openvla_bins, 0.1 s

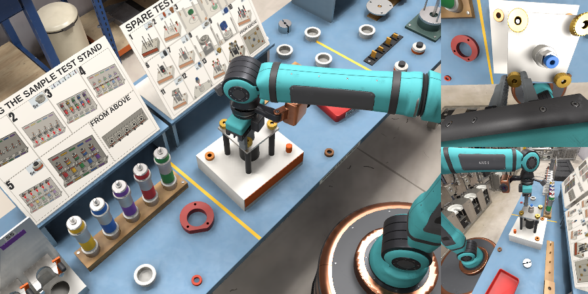R 68 -17 1263, 8 59 80, 55 -70 46, 24. Camera 1216, -7 -59 -80

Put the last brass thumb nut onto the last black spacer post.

128 128 128 131 153 161 1
